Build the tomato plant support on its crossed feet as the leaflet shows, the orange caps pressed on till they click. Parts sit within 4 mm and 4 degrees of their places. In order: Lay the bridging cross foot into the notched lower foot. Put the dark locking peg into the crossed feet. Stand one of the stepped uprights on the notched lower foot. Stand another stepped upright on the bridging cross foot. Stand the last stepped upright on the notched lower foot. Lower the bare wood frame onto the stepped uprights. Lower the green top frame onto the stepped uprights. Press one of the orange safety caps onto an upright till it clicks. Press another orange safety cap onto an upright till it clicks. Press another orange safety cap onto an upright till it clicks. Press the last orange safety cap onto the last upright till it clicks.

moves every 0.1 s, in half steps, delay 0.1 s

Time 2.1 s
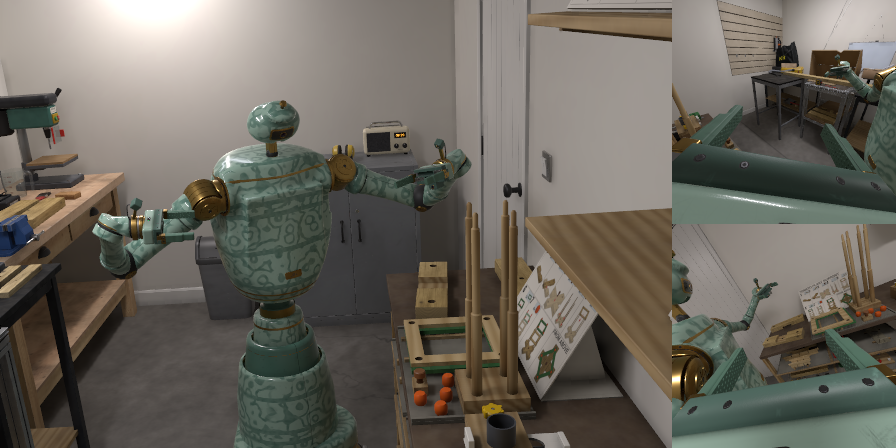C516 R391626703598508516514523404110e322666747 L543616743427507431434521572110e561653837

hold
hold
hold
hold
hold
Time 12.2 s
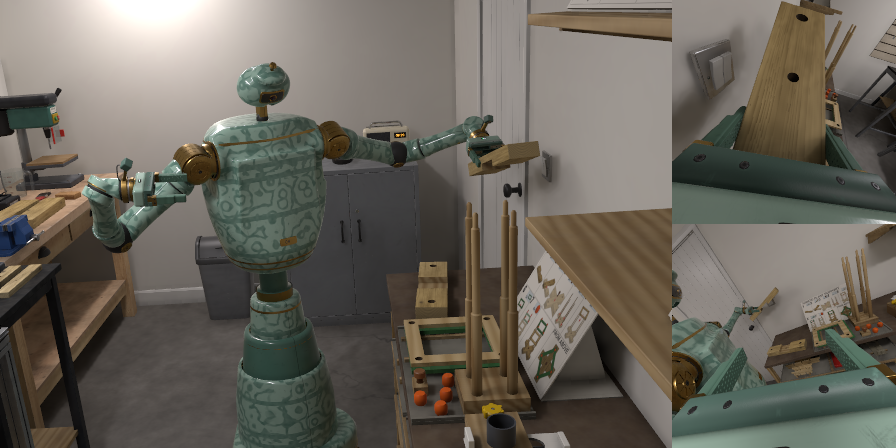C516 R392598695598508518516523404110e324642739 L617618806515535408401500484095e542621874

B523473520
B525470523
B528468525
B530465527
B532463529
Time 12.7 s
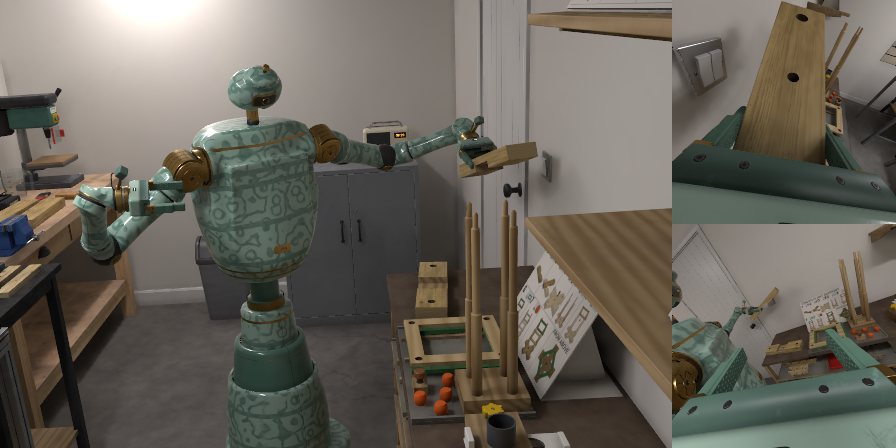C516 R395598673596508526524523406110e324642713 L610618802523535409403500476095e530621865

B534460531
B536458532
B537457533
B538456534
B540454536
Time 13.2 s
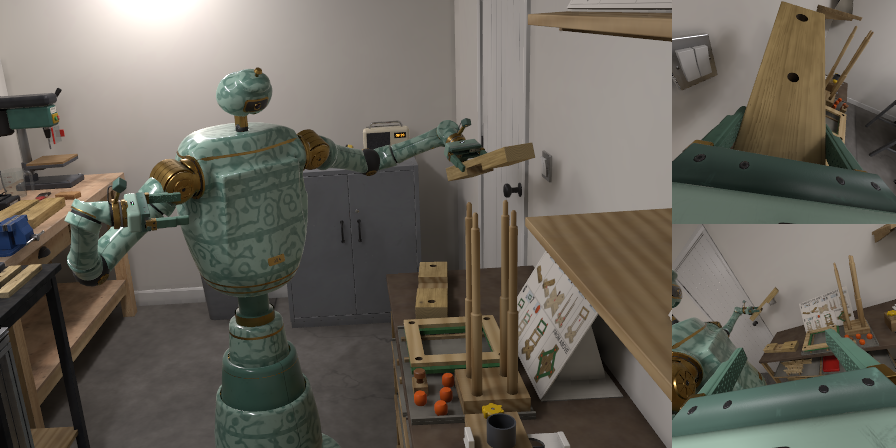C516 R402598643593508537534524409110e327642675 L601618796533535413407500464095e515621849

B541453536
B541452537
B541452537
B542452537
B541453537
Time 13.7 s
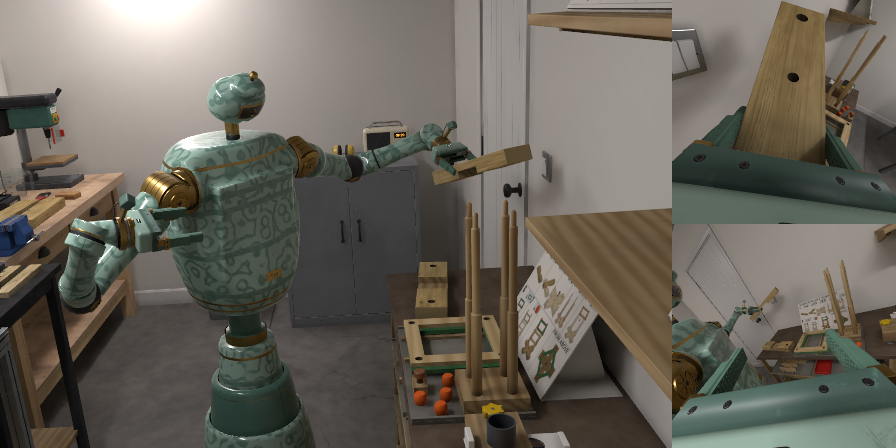C516 R415598609587508549547524415110e337642631 L592618787545535418412500452095e499621829

B541453536
B540453536
B539454535
B538456534
B537458533
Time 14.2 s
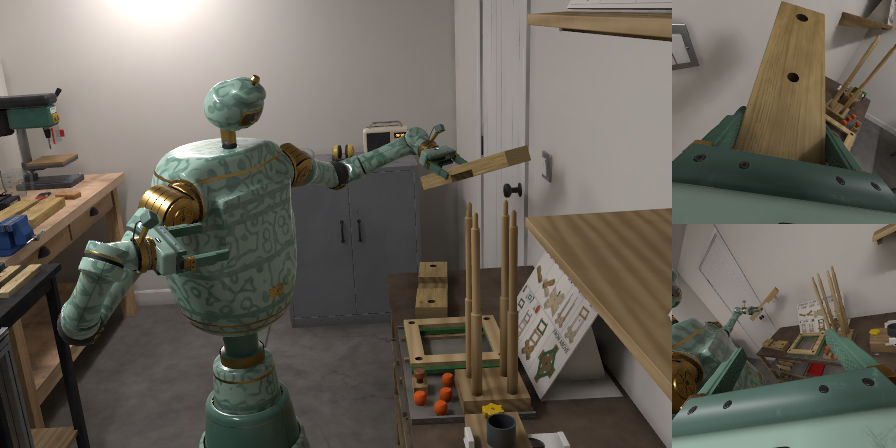C516 R435599574579508561558524422110e355642581 L583618777556535425420500440095e485621802

B536459532
B534461530
B532463528
B529466527
B527468525
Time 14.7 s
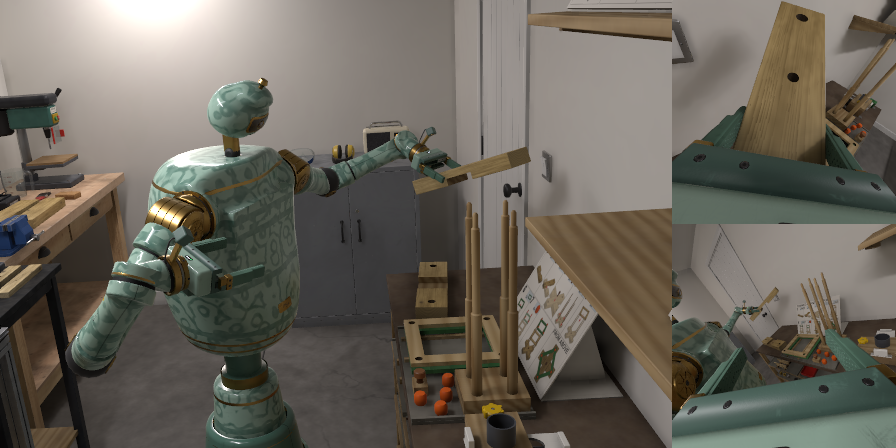C516 R451599553572508569566524429110e370642554 L579618769563536431426500432095e478621786

B524471522
B522474519
B519477517
B516480515
B513484513
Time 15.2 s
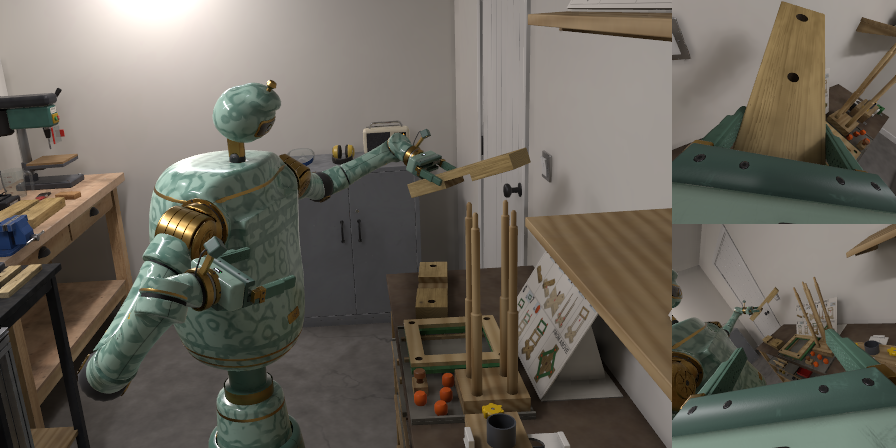C516 R464599537567508574571524434110e384642531 L575618763568536436432500427095e474621771

B511487510
B508491507
B504495504
hold
hold
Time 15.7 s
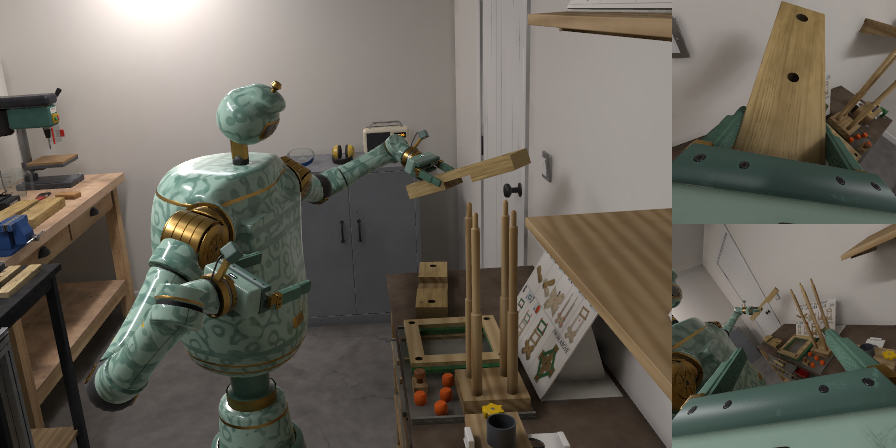C516 R470599532564508576573524436110e390642522 L574618760570536438434500425095e472621765

hold
hold
hold
hold
hold
L486524505498494501500
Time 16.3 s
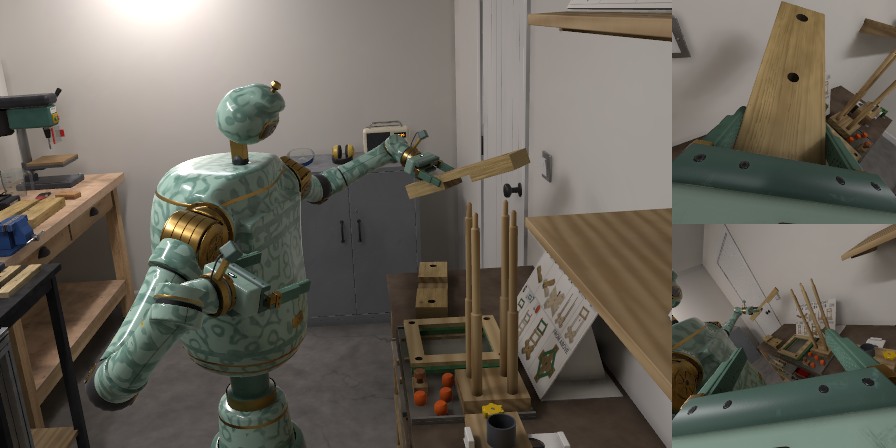C516 R469598532565508576573524436110e390642522 L574619761570535438434500425095e472621765

L474552512498488504500
L463578520498484507500
L457588522497482510500
L455598523497480512500
L455598520495480511500
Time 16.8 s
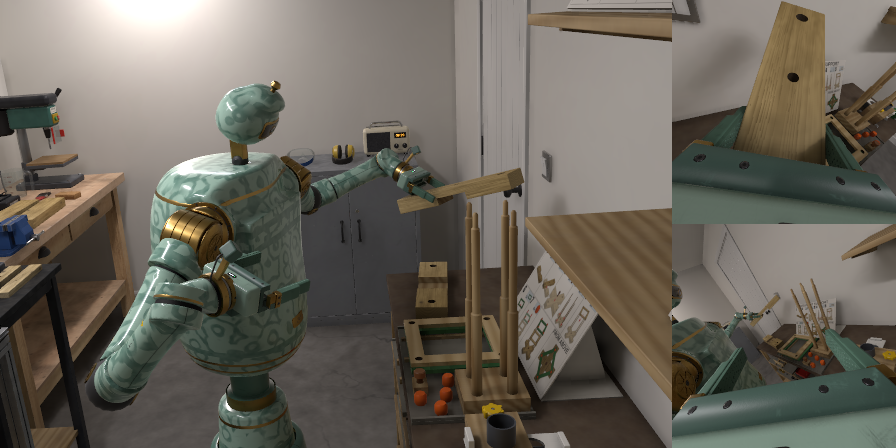C516 R469598533565508576573524436110e390642522 L568634765574541447443496418095e463629763

L455598520495478511500
L454596521495478511500
L455596523495480511500
L457598522496480508500
L458600521498480507500e470540465
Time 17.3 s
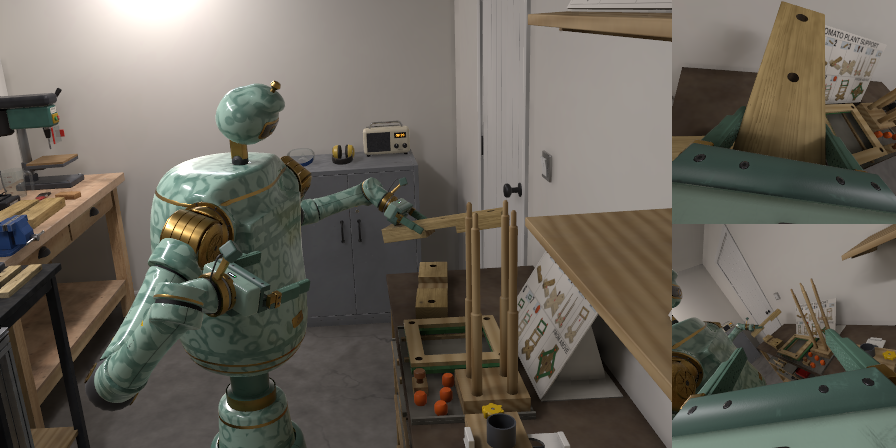C516 R469598533565508576573524436110e390642522 L556662771578549461463487408095e450639756

L459598518496482505500e477540462
L461596518496484505500e484536465
L465590516498484504500e489532468
L474570512500488503500e494526475
L485546506498494501500e500516483
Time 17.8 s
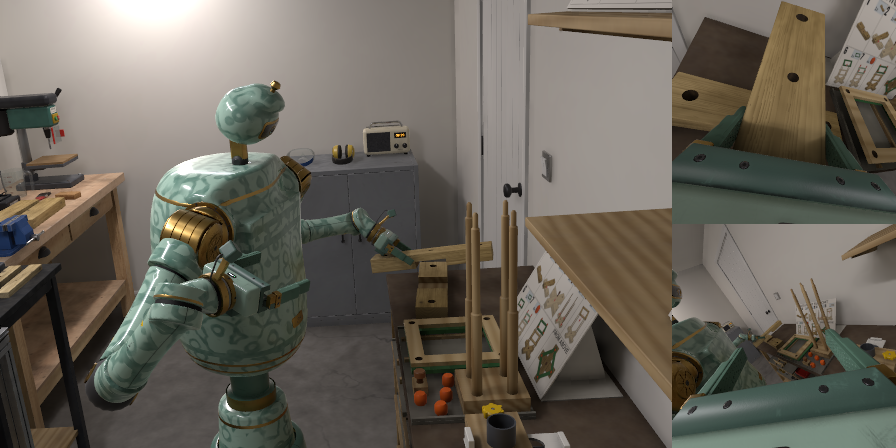C516 R469598533565508576573524436110e390642522 L545691777579555475482483403095e444650747

L492520503e501508492
Le498504494
hold
L499494498499498496500
hold
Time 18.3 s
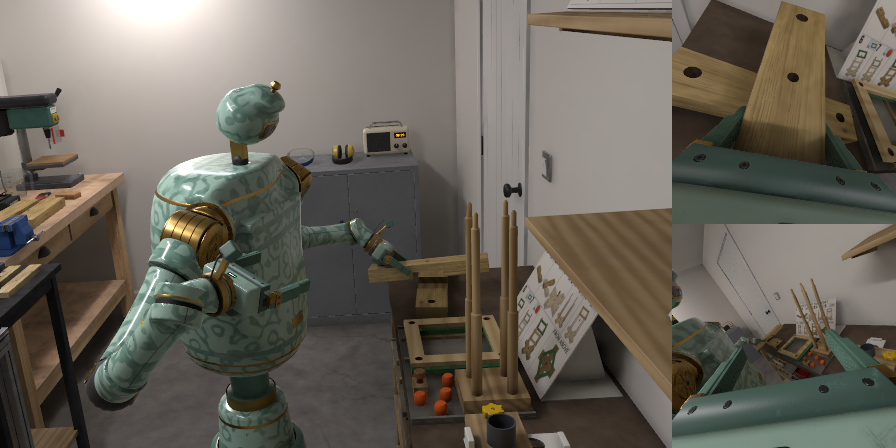C516 R469598533565508576573524436110e390642522 L544696777579557476483482403095e444651746

L500494500502500496500
hold
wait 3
L499494498
L498492497
hold
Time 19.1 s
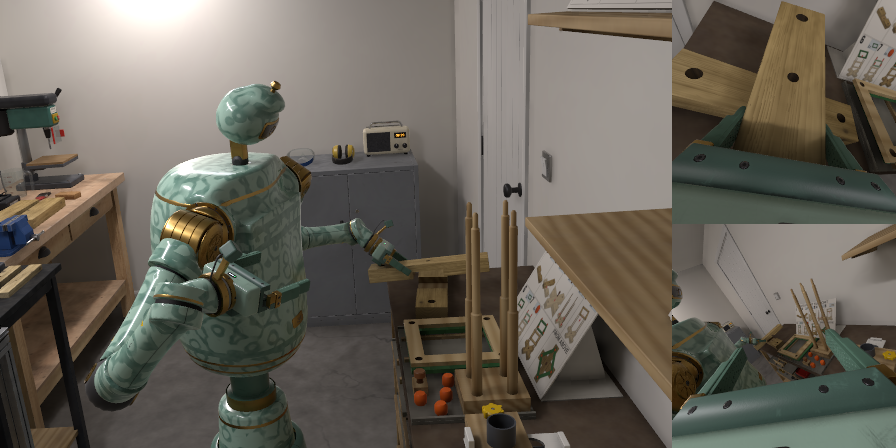C516 R469598533565508576573524436110e390642522 L544696777579557477484483403095e444651746

hold
hold
L503510498498500497500
L506526498
L503536498498500497500
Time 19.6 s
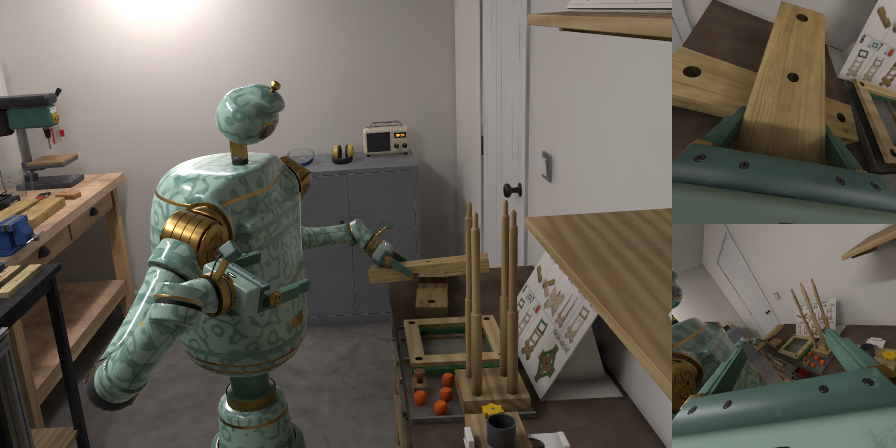C516 R469598533565508576573524436110e390642522 L545699777579556476484482403095e446652745

L500536500
L499530498
L500518500
L502508503
L506500505
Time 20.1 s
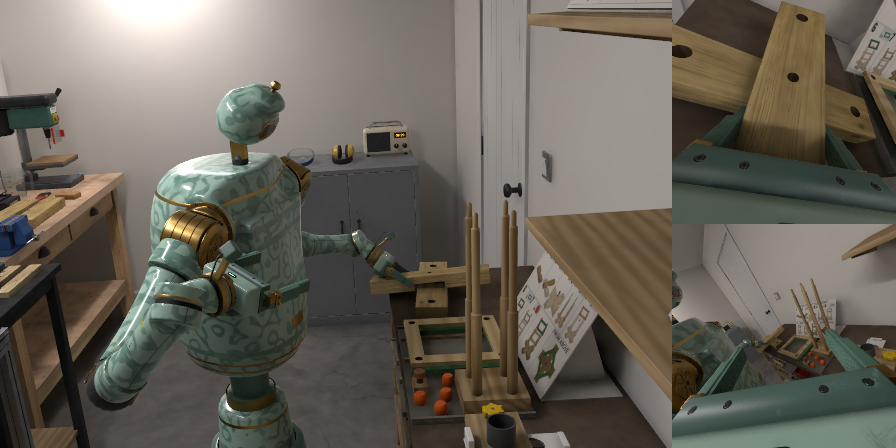C516 R469598533565508576573524436110e390642522 L545706777579556477484482403095e450654744

L509496506
L509494506
L505496504501500504500
L504498502503500510500
L503502500508500511500
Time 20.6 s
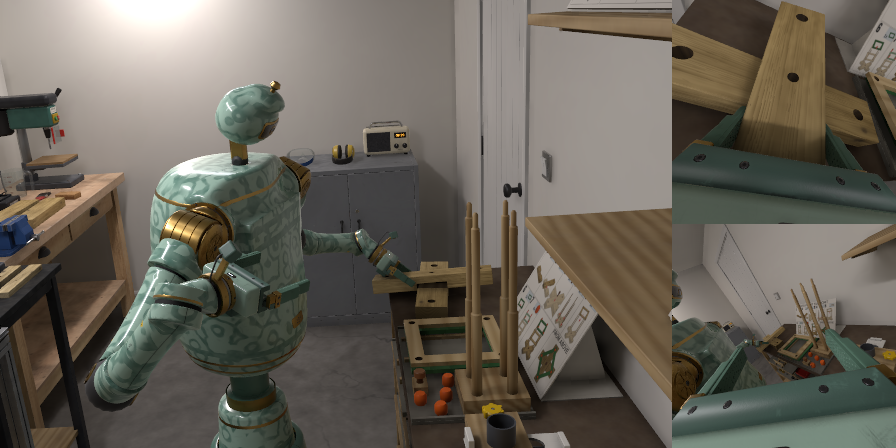C516 R469598532565508576573524436110e390642522 L547706778577559477485482403095e452653745

L502500499510500507500
L500502497516500501500
L499504498519500496500
L498506497517500493500
L498502497512500493500
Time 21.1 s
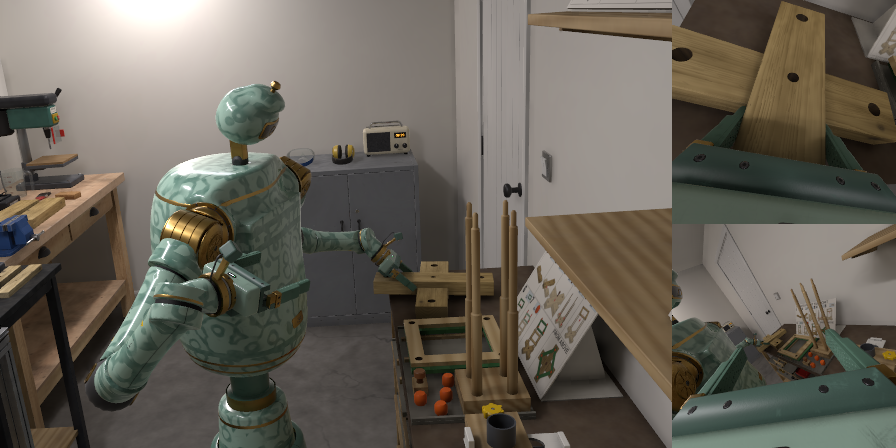C516 R469598533565508576573524436110e390642522 L547709778573566486486494401095e450652746

L499498498
L499496498502502496500
hold
L500496497
hold
hold
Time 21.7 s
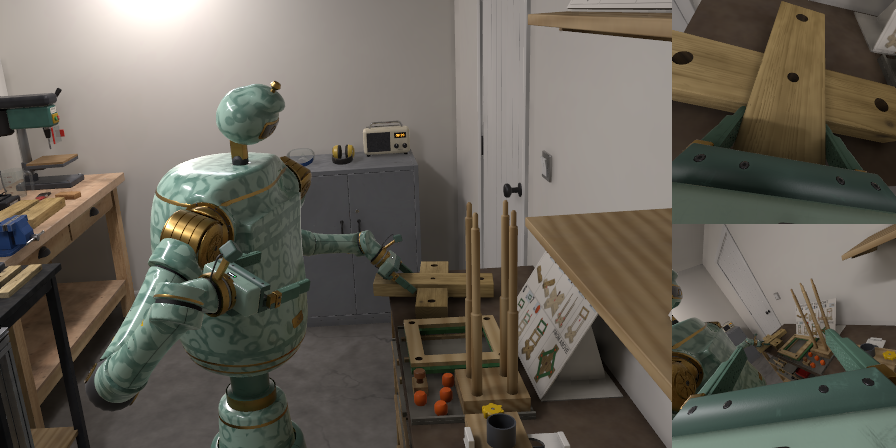C516 R469598533565508576573524436110e390642522 L547710778574566489485499401095e449653745

L499500498
L499506498
L498510497
L498510497500500500515
hold
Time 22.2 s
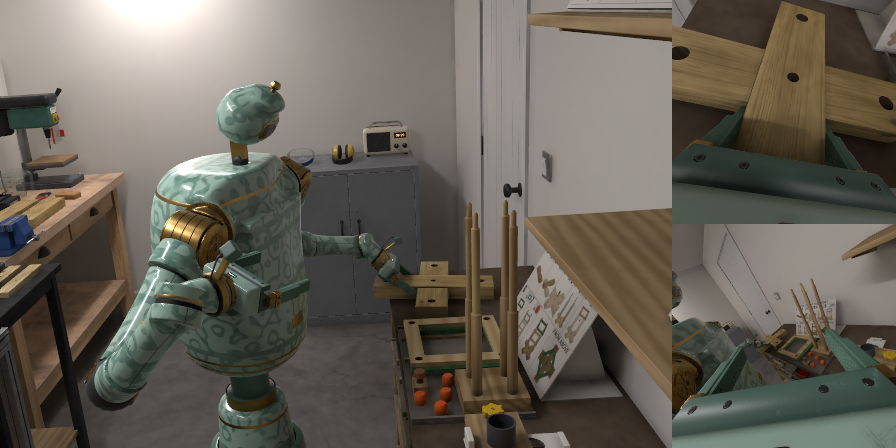C516 R469598533565508576573524436110e390642522 L547712778574566488486499401097e450654744

L497502500
hold
L500498500
L496478501e487498499
L490456500e474490504
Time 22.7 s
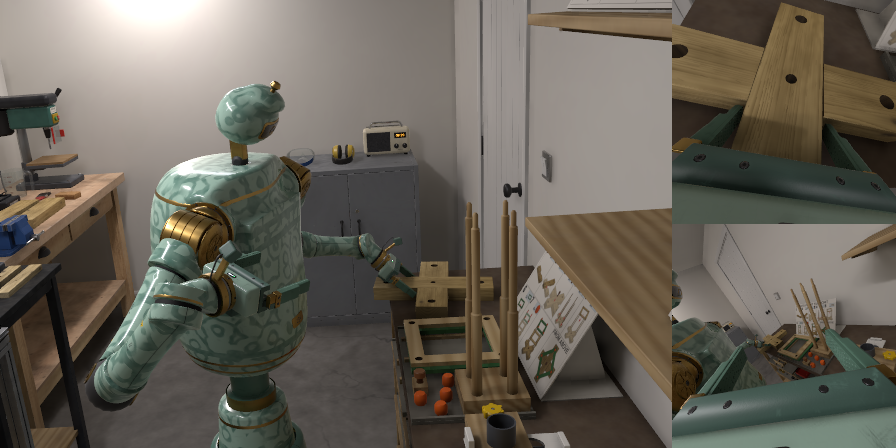C516 R469598533565508576573524436110e390642522 L547712778574566488485499401110e450654744

L484440502e464480512
L478434504
L468436506
L457442509
L449446518500502500500
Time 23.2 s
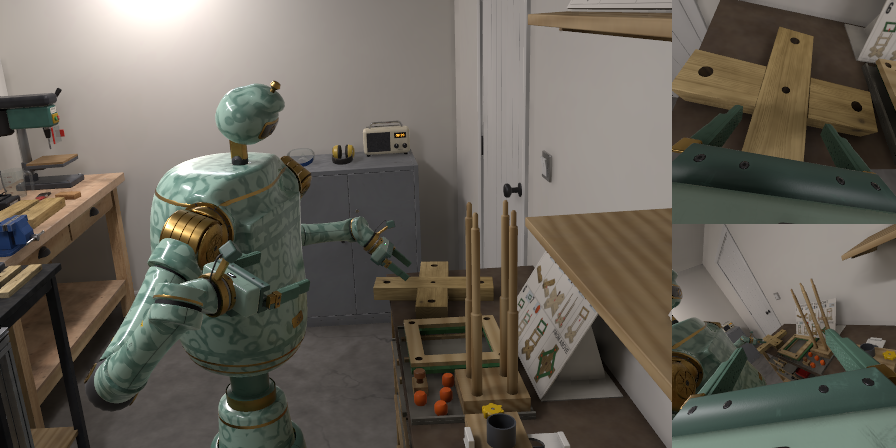C516 R469598532565508576573524436110e390642522 L541696779574566489485499401110e440649747

L446450527500506500500
L461466531500508500500
L477484529500508500500
L491494519
hold
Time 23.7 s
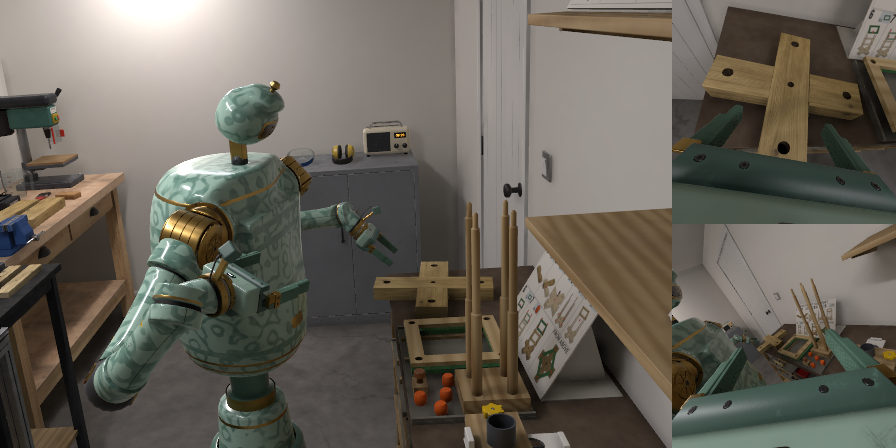C516 R469598532565508576573524436110e390642522 L531687785573566485480499402110e433641750

hold
hold
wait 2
L498504501
hold
L500502500
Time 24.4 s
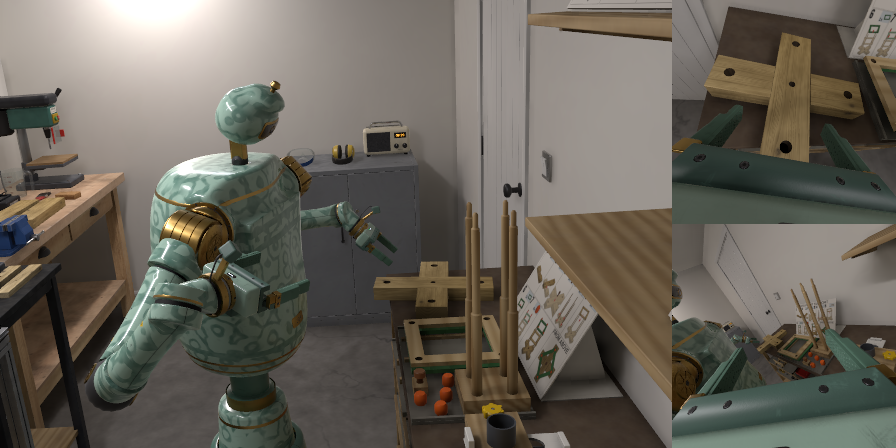C516 R469598532565508576573524436110e390642522 L531687786573566485480500402110e433641751

hold
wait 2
L505498494500502497500
L521498477501508492500
L540496453503514483500e509514491
L558492427503518473500e509516491
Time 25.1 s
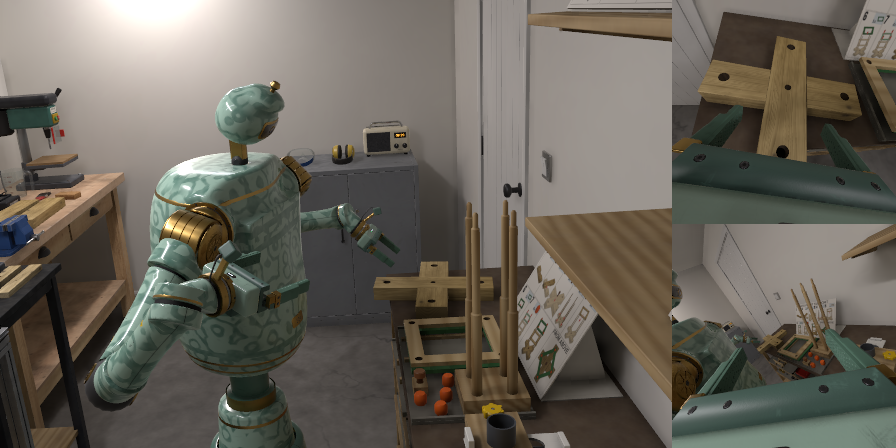C516 R469598532565508576573523436110e390642522 L534687783575563483477501403110e433642750

L572484402502520466500e511520487
L581476381500520460500e515526484
L586468360499518454500e519528481
L583462345496514451500e521530477
L575456338493508453500e523532473
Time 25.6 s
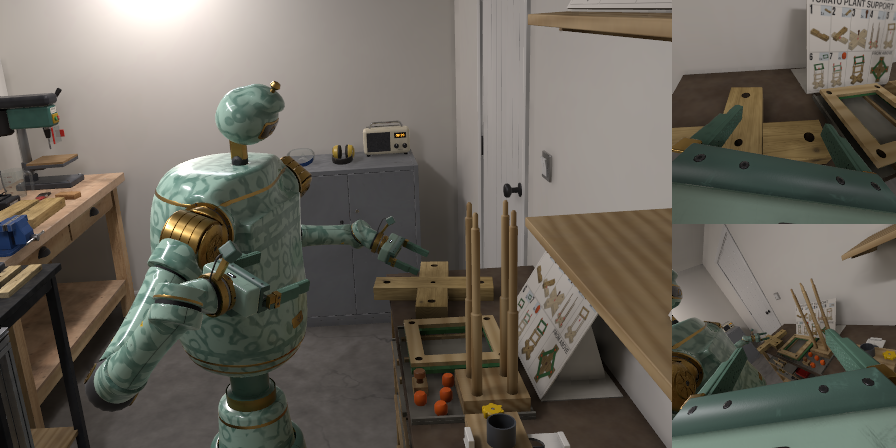C516 R469598532565508576573524436110e390642522 L554682753589535470463513408110e437648747

L563454335488502459500e526534471
L550460335485498469500e528536470
L536470335484496482500e529534469
L518482335486496495500
L500494334488500507500e528528470
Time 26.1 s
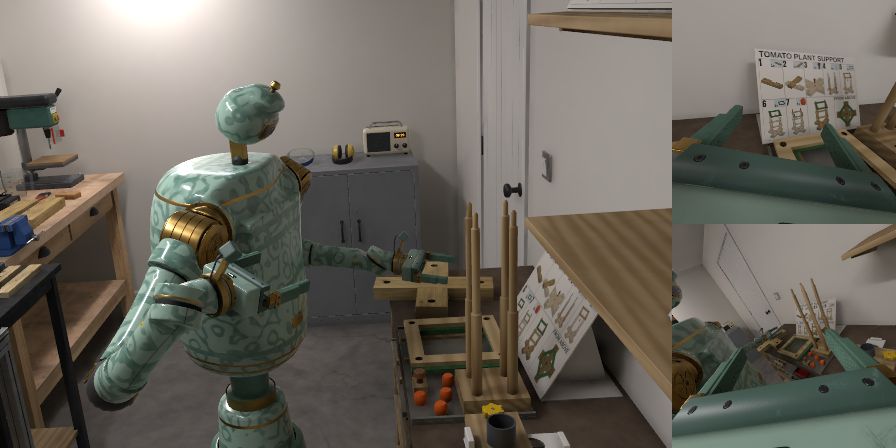C516 R469598532565508576573524436110e390642522 L568673710595506468468513406110e444656740

L483504334490506517500e528526470
L466514334496514525500e527522473
L450516341503520528500e526516478
L437516353504526526500e524512482
L433512371506530525500e522510486
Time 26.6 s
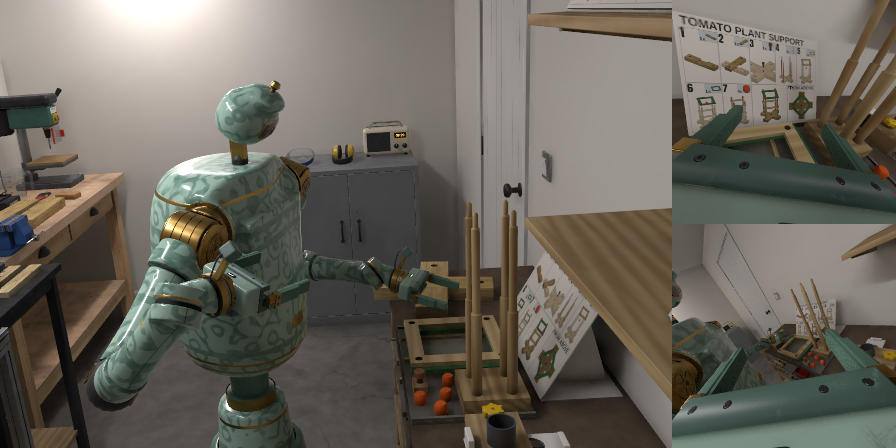C516 R469598532565508576573523436110e390642522 L561675667589522460458503409110e451663731

L434508392507530520500e520508490
L441504417506526515500e518504494
L456504443505520511500e513502498
L476502471502512506500e507500500
L490500490500506503500e504500502
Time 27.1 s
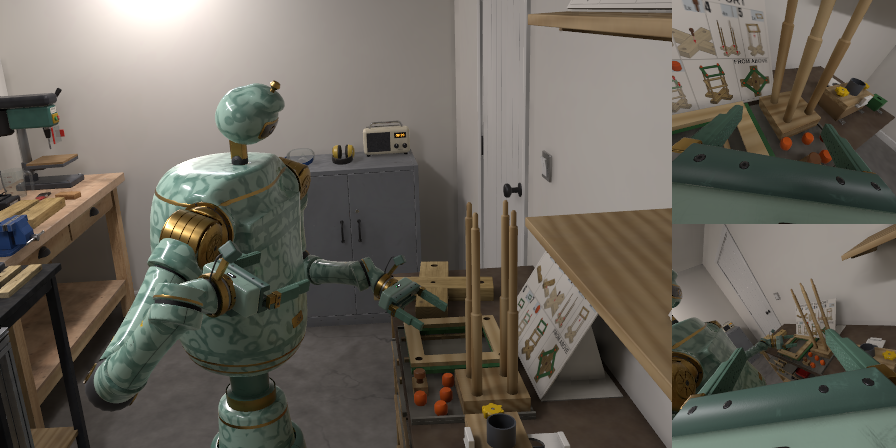C516 R469598532565508576573524436110e390642522 L546677644574536444439500421110e455665727

hold
hold
hold
hold
L487510489504504505460e513496508
L475524476509508509460e525494511
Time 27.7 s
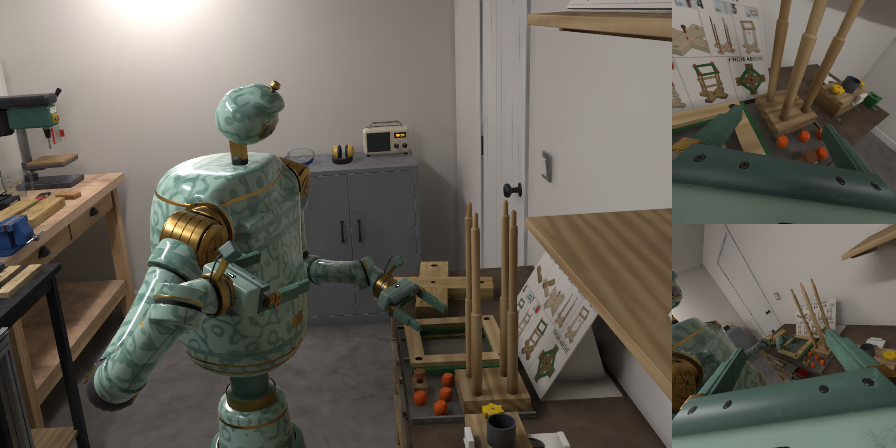C516 R469598532565508576573524436110e390642522 L546677644573536443438500421110e456665728

L464536464512512513460e527498503
L455544459516516518487e523504491
L451544457517516520500
L455540459517514517500
L465530469514510512500
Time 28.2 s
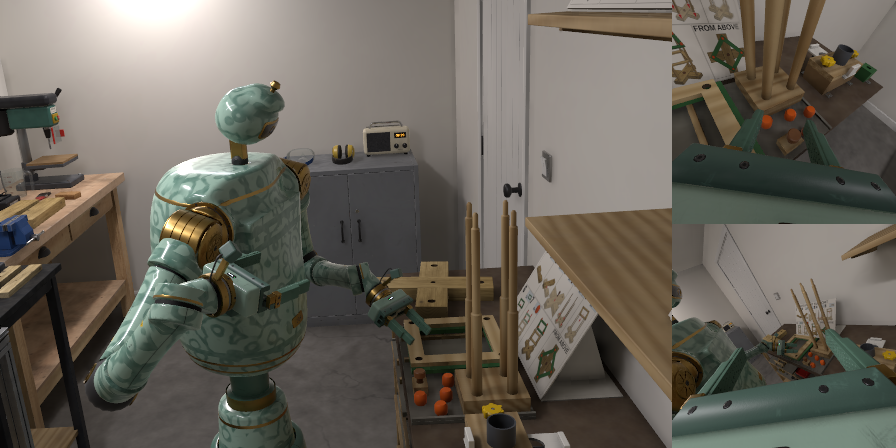C516 R469598532565508576573524436110e390642522 L536687635561552441430500428056e461666727

L477518479509508509500
L489508491
L496502498
hold
hold
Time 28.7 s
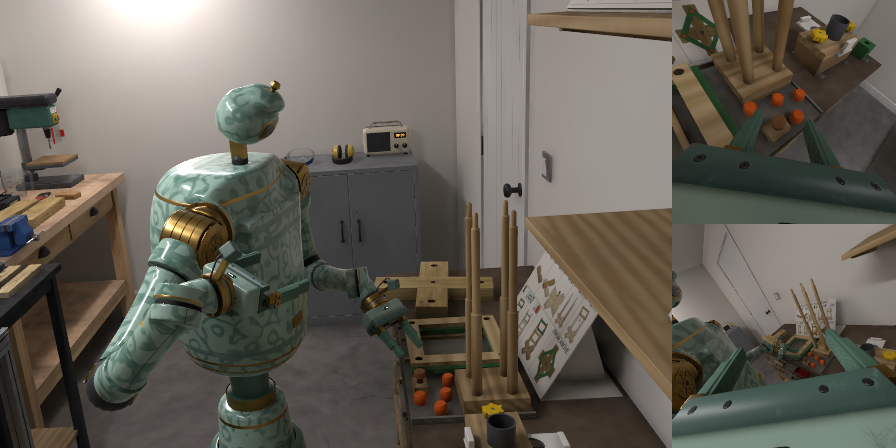C516 R469598532565508576573524436110e390642522 L531692630554560441426501432056e463667723

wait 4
L500498500
hold
hold
hold
L511516492
L521534482
L525546477
L520546480498500501500
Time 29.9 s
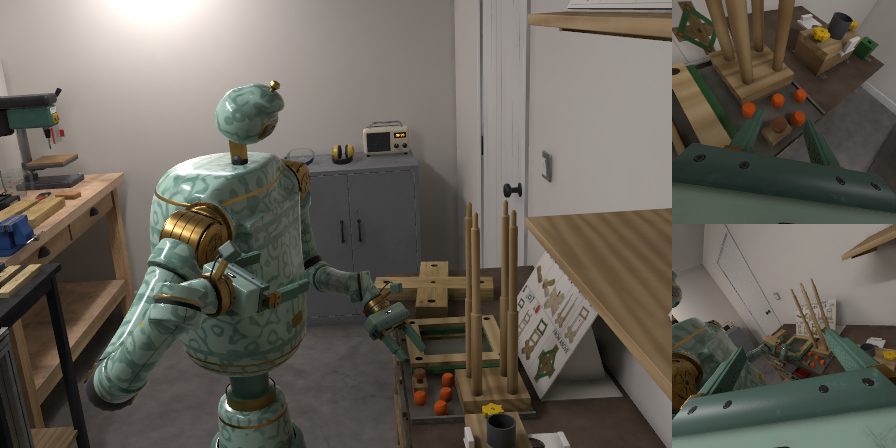C516 R469598532565508576573524436110e390642522 L533695628554560441426500432056e465668722

L512538489e521500495
L505528496e520498503
L503516500e510498503
Le503498500
hold
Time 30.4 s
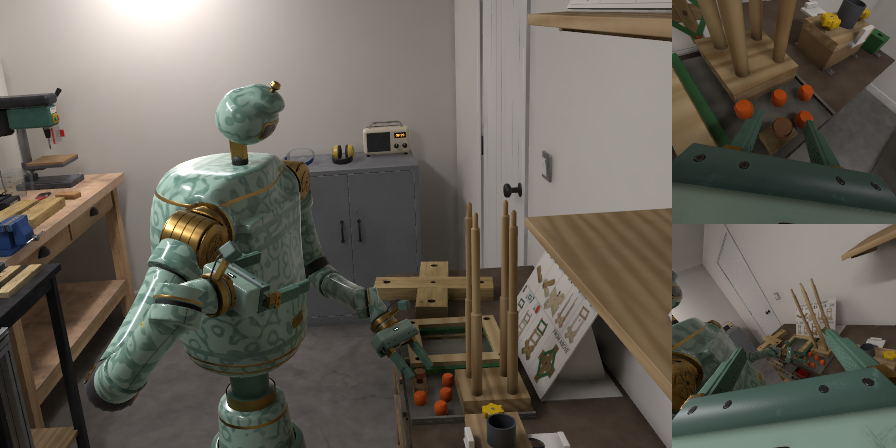C516 R469598532565508576573524436110e390642522 L536704625554560441426500432056e469668720

L498500501500502500460
L498500501500502500460
L500500500500500500460
L499498498500500500473
L500494500
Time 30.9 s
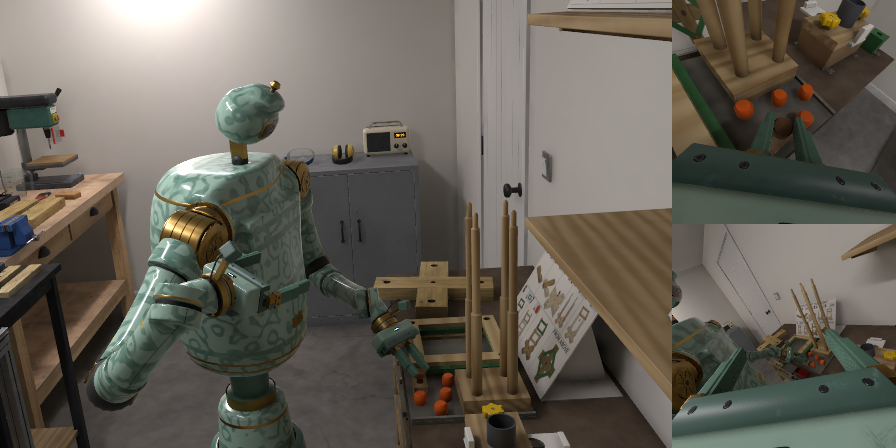C516 R469598532565508576573524436110e390642522 L536704626554560441426500433026e469668720

L500474500
L501452504500498500500
L508438521501494502500e500498510
L516436543500488500500
L526450573500480500500
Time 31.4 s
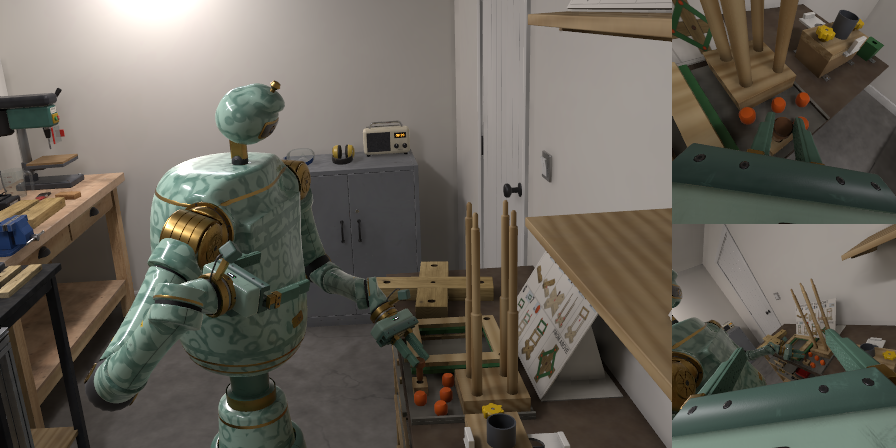C516 R469599532565508576573524436110e390642522 L537695627555560442427500431026e470667721

L535466596500472500500
L539478608500468500500e473480544
L540484609502468499500e470480540
L542488611502468499500e471480538
L540490612502468499500e474480536
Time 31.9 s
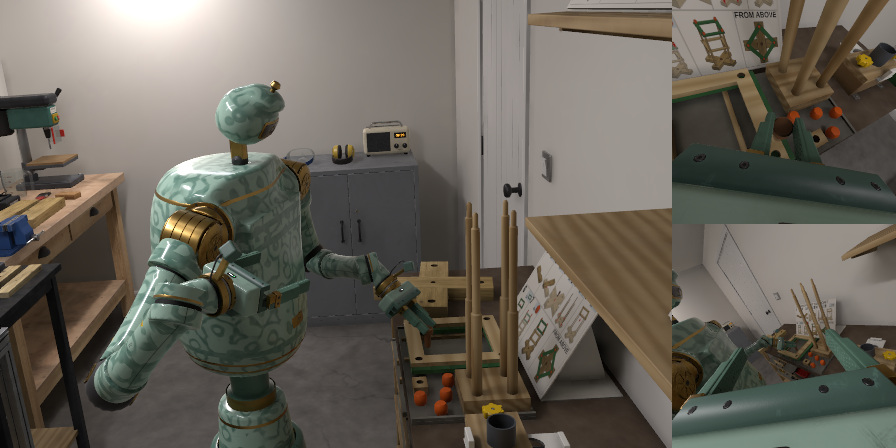C516 R469598532565508576573523436110e390642522 L545686651566560456445499417026e465662732

L538492613500468500500e475480533
L538494613500466500500
L539494615502466499500
L537494614502466499500e483484520
L532496615500466500500e481488514
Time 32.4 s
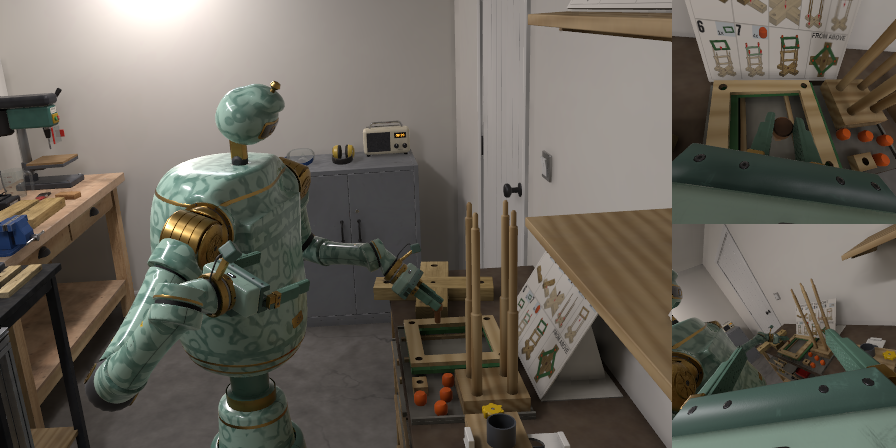C516 R469598532565508576573524436110e390642522 L556683680576560477471500404026e460657741

L529500618500466500500e478490511
L520502619502466499500e477490509
L513506619502464499500e474494504
L507508621500464500500e476498501
L505510622501464502500e479498498
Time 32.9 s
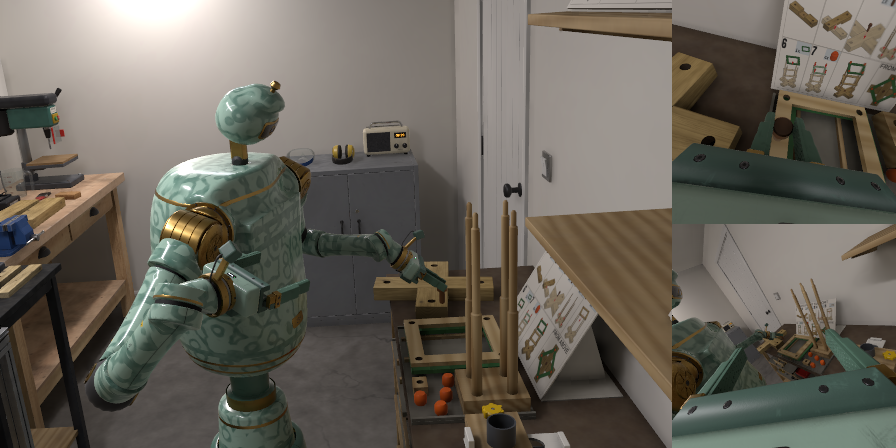C516 R469598532565508576573524436110e390642522 L562683714580560503504500400026e453653745

L504510621501464502500e486500498
L503510619501464502500e490502497
L501512620500464500500e496504495
L501512620502464499500e501504494
L501512620503464500500e509506496
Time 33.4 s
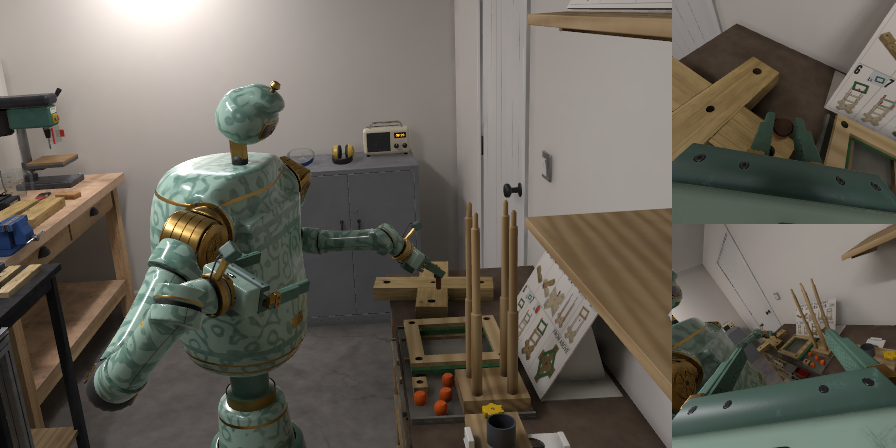C516 R469598532565508576573524436110e390642522 L563685745575560527534499406026e451653745

L500512619501464502500e516506495
L499514614500466500500e520506497
L499516607500468500500e525506497
L499518583501476502500
L499516556500484500500
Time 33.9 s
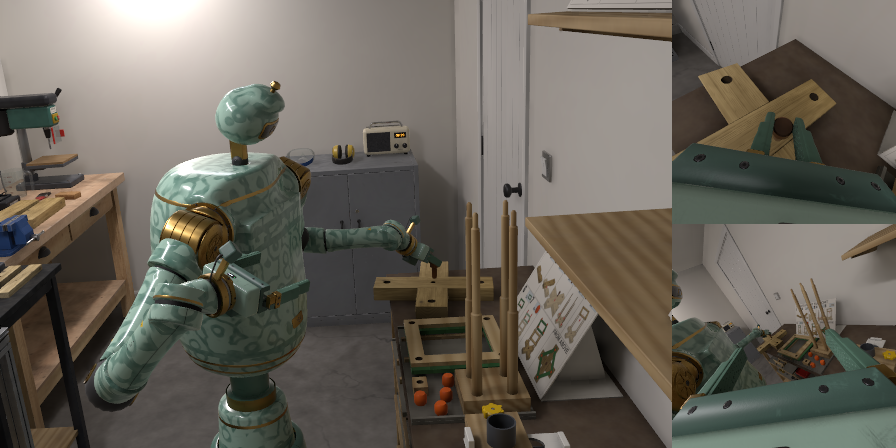C516 R469599532565508576573524436110e390642522 L564688772565560547559500419026e455653745

L497512527500490500500
L499504508
hold
hold
hold
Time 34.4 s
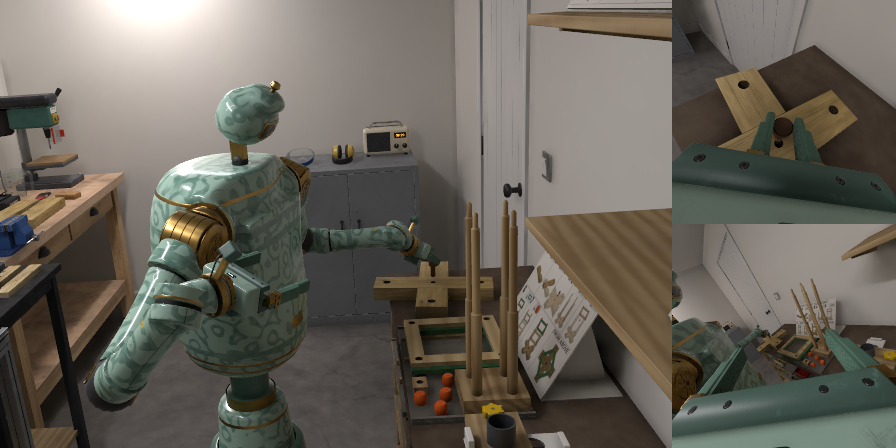C516 R469598532565508576573524436110e390642522 L563690780561560552565500424026e458654745

L498510494
L498518487502500499500
L497522490
L498520494
L500518497
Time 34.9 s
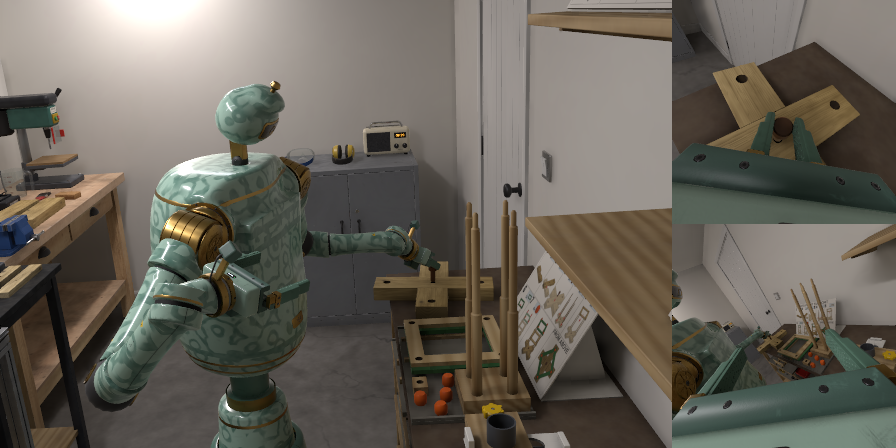C516 R469598532565508576573524436110e390642522 L563694778561560552565500424026e457655743

L500514500
L500508500
hold
hold
L498512501
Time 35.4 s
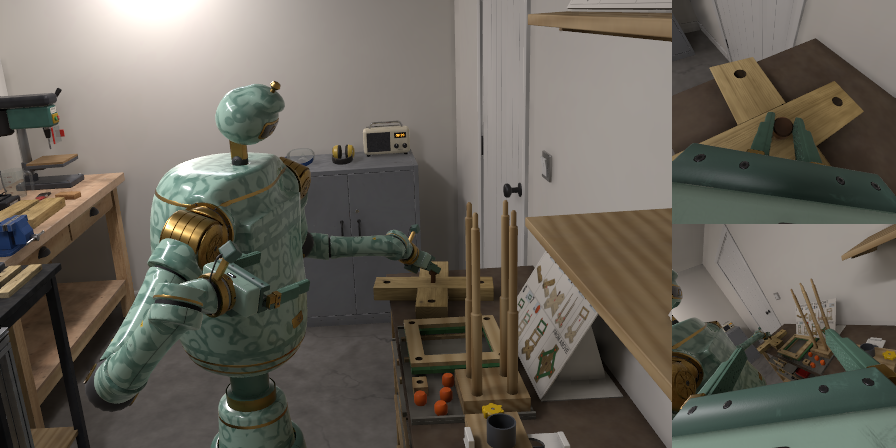C516 R469598532565508576573524436110e390642522 L563697778561560552565500424026e458656742

L500524500
L500530500
L500530500
L500526500
L500520500500502500530e503508488
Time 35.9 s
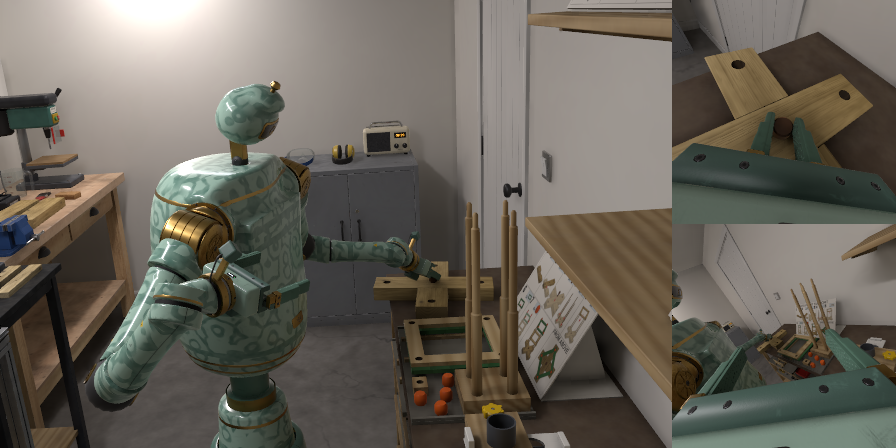C516 R469598532565508576573524436110e390642522 L563703778561560552565500424026e458657741

L499512498e501506492
Le500502497
L500504500
L497500500
L491480494
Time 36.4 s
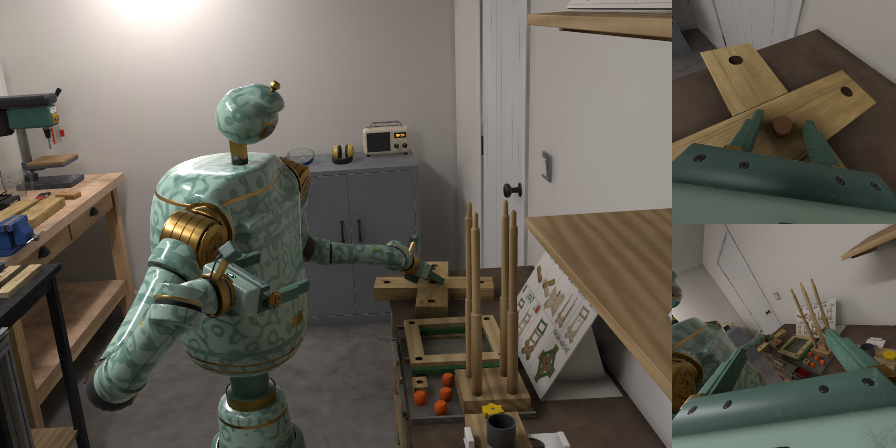C516 R469598532565508576573524436110e390642522 L563705777562559552564500423056e459658739

L483456487500498500496
L469444475
L460448460500502500500
L465462432500512500500
L476476406500522500500
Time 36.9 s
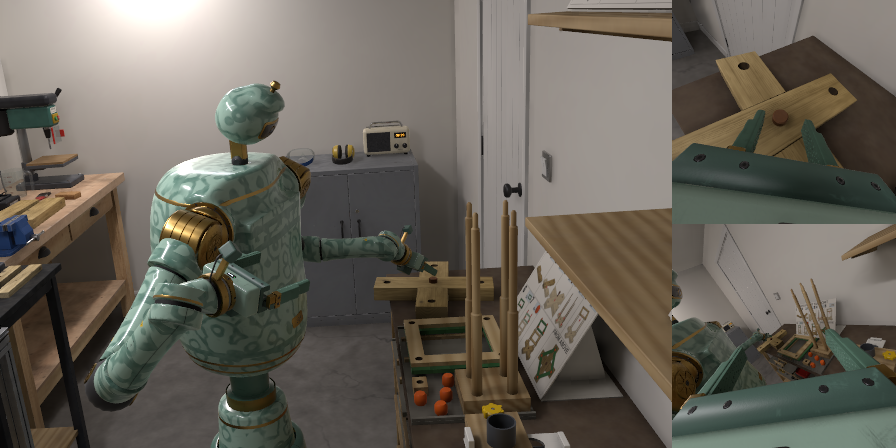C516 R469598532565508576573524436110e390642522 L556694770562560551563500423052e451657740

L485488392502528499500e462502488
L492494387502532499500e471502487
L497498384499534498500e480500493
L498498382499534498500e486498498
L498500382499534498500e493500498
